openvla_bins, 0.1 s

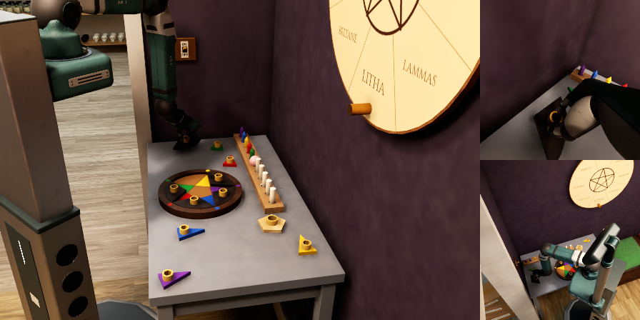R -208 -87 1742, -25 60 76, 90 -14 40, 11, tips 15 28 124, 15 63 126, 6 44 64. Base. Camera 782, 1 -89 -46

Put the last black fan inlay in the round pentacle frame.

129 126 119 111 115 114 0 128 128 128 128 128 128 128 128 128 128 128 128
